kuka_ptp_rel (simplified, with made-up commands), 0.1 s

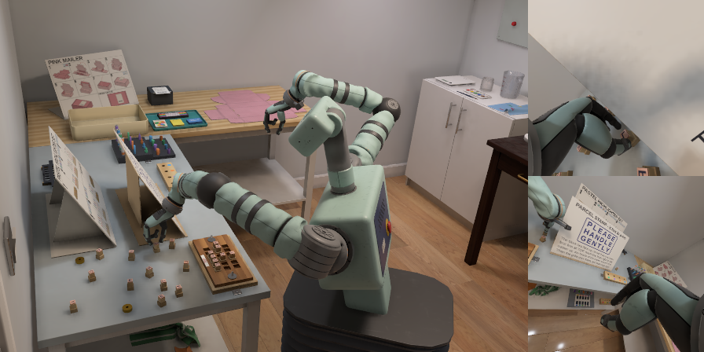R joints 91 132 -49 124 136 -82 48, 398 -400 303, 0 0 -100, 100 0 0, 10, tips 13 23 104, 13 55 105, 5 36 62. L joints 123 11 -120 56 122 -88 140, 645 -5 39, -1 0 -100, -69 -73 1, 10, tips 13 -23 104, 13 -56 105, 6 -37 62. Torso joints 138. Base. Camera -40 1249 970, 24 -86 -44, -95 -29 5

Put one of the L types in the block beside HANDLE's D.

R: PTP_REL {A1 -0.02, A2 -0.01, A3 -0.14, A4 0.08, A5 -0.13, A6 0.15, A7 -0.03}
R: GRIP(10.7)
L: PTP_REL {A1 -0.78, A2 0.01, A3 0.88, A4 -0.34, A5 -0.88, A6 -0.53, A7 0.21}
L: GRIP(10.3)
